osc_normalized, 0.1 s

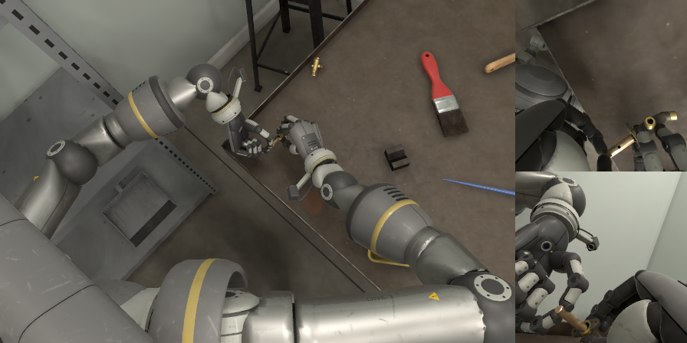R 581 -252 83, 45 51 -73, 81 10 57, 10, tips 15 26 104, 20 45 106, 5 51 104, -8 36 47, -18 35 43. L 543 -228 96, -48 -85 -22, 30 -39 87, 0, tips 15 -31 91, 17 -45 92, 5 -38 53, -8 -36 47, -19 -35 43. Camera 240 -333 875, 30 17 -94, -1 -98 -18

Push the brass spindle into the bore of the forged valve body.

[0.000, 0.000, 0.000, 0.000, 0.000, 0.000, 1.00, 0.000, 0.000, 0.000, 0.000, 0.000, 0.000, 0.000, 0.000, 0.000, 0.000, 0.000, 0.000, 0.000, 0.000, 0.000, 0.004, -0.002, -0.004, 0.000, 0.000, 0.000, 0.99, 0.000, 0.000, 0.000, 0.000, 0.000, 0.000, 0.000, 0.000, 0.000, 0.000, 0.000, 0.000, 0.000, 0.000, 0.000]
